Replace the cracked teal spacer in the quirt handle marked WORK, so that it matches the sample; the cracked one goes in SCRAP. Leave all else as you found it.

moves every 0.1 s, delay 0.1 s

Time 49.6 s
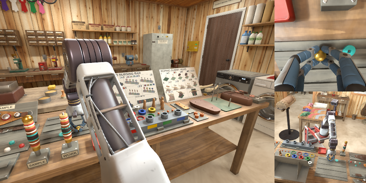C520 R420609409500600499408499460003t520492645i518510645m482509645r482490645e469508338

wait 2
Rt499508497i500488495m500488495r500513495
R500500500t499502499i500495498m500495498r500505498
Rt499491501i500506501m500507501r500493501
Rt499485502i500513502m500514502r500486502
R501500500t499485502i500515502m500515502r500485502
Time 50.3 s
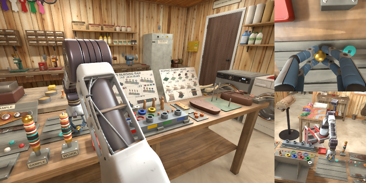C520 R420609409500600499408499460008t519488645i518512645m482511645r482488645e469508338

Rt499489501i500513501m500514501r500487501
R500499500t500497500i500505500m500506500r500495500
R500497500m500501500r500499500
R500488500i500499500r500501500
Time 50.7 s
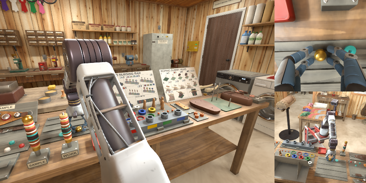C520 R420609409500600499408499460034t518475647i518525647m482525647r482475647e469508338

R500475500t500501500i500499500
R500460500i500499500r500501500
R500450499
R500445498
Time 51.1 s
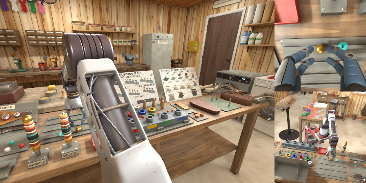C520 R420596409500600499408499460032t519476647i518524647m482524647r482476647e471505336

R500444497
R501445492
R503448484
R504453474
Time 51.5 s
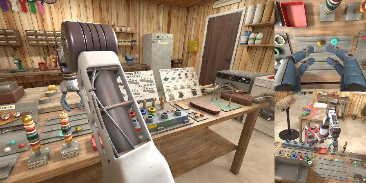C520 R420572406500600500408499460032t519476647i518524647m482524647r482476647e474500331

R505460464
R506470455
R507479450
R507489451
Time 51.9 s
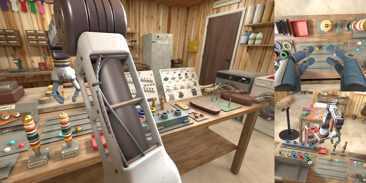C520 R422556390500600500408500460032t519476647i518524647m482524647r482476647e480490318

R507498456
R504508470
R502514485
R500511495
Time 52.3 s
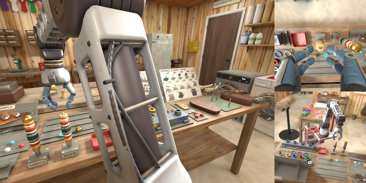C520 R424557374500600500408500460032t519476647i518524647m482524647r482476647e487483304

hold
R500501500
hold
R500502501
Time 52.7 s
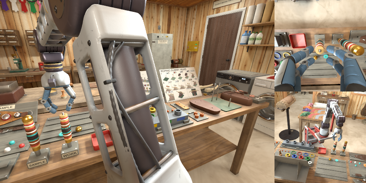C520 R425559373500600499408499460032t519476647i518524647m482524647r482476647e488483303

R500512501
R501525501t500502500i500498500m500498500r500502500
R501535501t500501500i500499500m500499500
R500538501t500505498i500494498m500493498r500507498
